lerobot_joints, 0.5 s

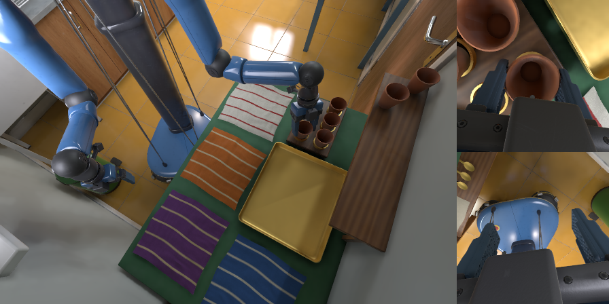R joints -7 2 113 0 -115 7, 428 -170 81, 0 0 -100, 0 -100 0, 94. L joints 51 10 97 15 -94 -47, 421 540 64, 34 0 -94, 1 -100 0, 60. Torso joints 681. Base. Camera 727 216 796, -38 3 -92, 27 96 -8
{"right_j1.pos": -7.5, "right_j2.pos": 1.7, "right_j3.pos": 113.4, "right_j4.pos": 0.0, "right_j5.pos": -115.0, "right_j6.pos": 7.5, "right_grip.pos": 100, "left_j1.pos": 50.8, "left_j2.pos": 10.5, "left_j3.pos": 96.7, "left_j4.pos": 15.4, "left_j5.pos": -93.8, "left_j6.pos": -47.3, "left_grip.pos": 64, "t1.pos": 681.1, "forward.pos": 0.0, "left.pos": 0.0, "turn_left.pos": 0.0}

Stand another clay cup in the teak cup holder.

{"right_j1.pos": -7.5, "right_j2.pos": 1.7, "right_j3.pos": 113.4, "right_j4.pos": 0.0, "right_j5.pos": -115.0, "right_j6.pos": 7.5, "right_grip.pos": 100, "left_j1.pos": 50.8, "left_j2.pos": 10.5, "left_j3.pos": 96.7, "left_j4.pos": 15.4, "left_j5.pos": -93.8, "left_j6.pos": -47.2, "left_grip.pos": 85, "t1.pos": 681.1, "forward.pos": 0.0, "left.pos": 0.0, "turn_left.pos": 0.0}
